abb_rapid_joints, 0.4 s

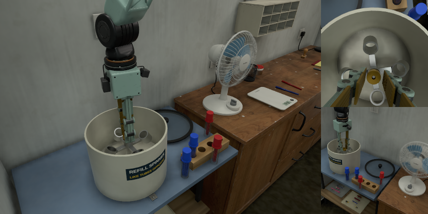R joints -10 42 102 0 36 117, 800 140 194, 0 0 -100, -96 28 0, 40. Torso joints 163. Camera 262 418 658, 67 -53 -52, -62 -79 0
MoveAbsJ [-10.3,41.9,101.9,-0.1,36.1,116.5], vmax, fine, tool0;
g_MoveTo 40.3;
Set_torso [163.4];

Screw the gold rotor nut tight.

MoveAbsJ [-10.3,41.9,101.9,0.0,36.0,77.5], vmax, fine, tool0;
